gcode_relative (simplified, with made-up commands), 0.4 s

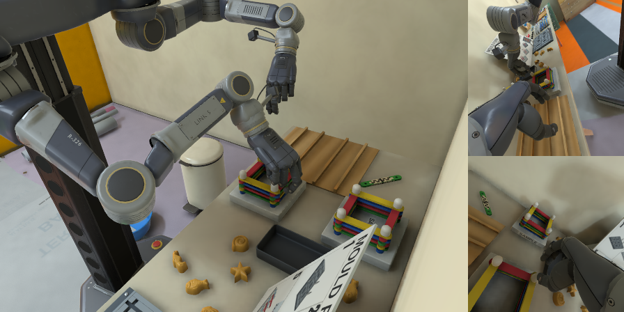R 527 57 889, 0 1 -100, 96 -28 0, 25, tips 15 27 124, 24 66 125, 6 67 125, -10 40 66, -21 39 59. L 418 322 941, 1 0 -100, -12 99 0, 53, tips 15 -13 124, 24 -81 126, 6 -80 125, -10 -41 66, -21 -39 59. Base. Camera 715 -511 1397, -39 72 -58, 90 43 -7

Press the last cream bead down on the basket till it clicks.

T1 G91 G1 X-0.2 Y2.1 Z13.5 A0.0 B0.0 C0.0 S23.8
T2 G91 G1 X0.8 Y0.0 Z-0.4
